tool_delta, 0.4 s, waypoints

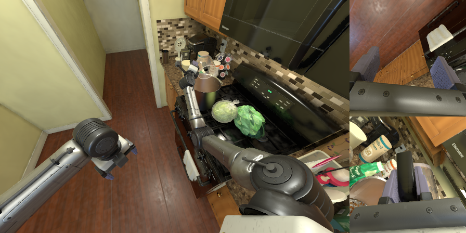R 127 385 756, 32 -11 94, 31 -93 -22, 26. L -189 426 145, 0 100 0, 58 0 81, 94. Base. Head -54 50. Camera 1657, 0 77 64, 100 0 0

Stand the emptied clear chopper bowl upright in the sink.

R474509464524480483474 L500500500
